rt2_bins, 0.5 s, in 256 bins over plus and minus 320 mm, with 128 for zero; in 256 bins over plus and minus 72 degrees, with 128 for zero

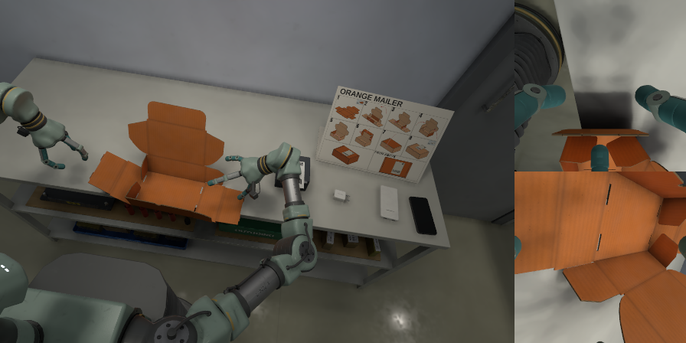R 562 -222 893, -4 73 -68, 36 64 68, 142, tips 0 -82 147, 71 41 147, -71 41 147. L 535 285 926, -1 -26 -96, 89 44 -13, 70, tips 0 43 147, 37 -21 146, -37 -22 146. Base. Camera 46 -313 1754, 55 0 -84, 13 -99 9

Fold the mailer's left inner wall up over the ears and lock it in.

0 129 144 119 128 128 128 0 128 128 128 128 128 128 128 128 128 126 127 108 128 128 128 130 128 128 128 128 128 128 128 128 128 128 128 128
